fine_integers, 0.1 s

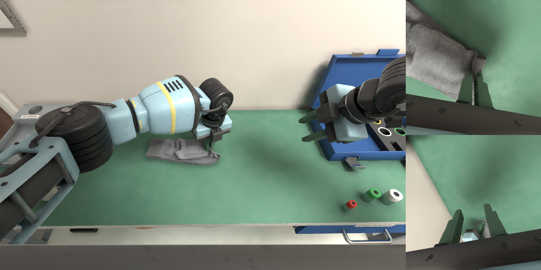R 463 -261 1026, 37 25 -90, -92 -1 -38, 38. L 526 -20 868, -2 6 -100, 38 -92 -6, 6. Base. Head 0 50. Camera 140 -1 1394, 64 0 -77, 0 -100 0
46299,-26091,102567,-19565,18463,-1418,3826,52610,-2024,86799,-30220,-6010,153,559,0,0,0,-9,8790

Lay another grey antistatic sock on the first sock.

46359,-26057,102636,-19567,18464,-1427,3826,52520,-993,87300,-30531,-5649,354,421,-12,11,3,17,8784
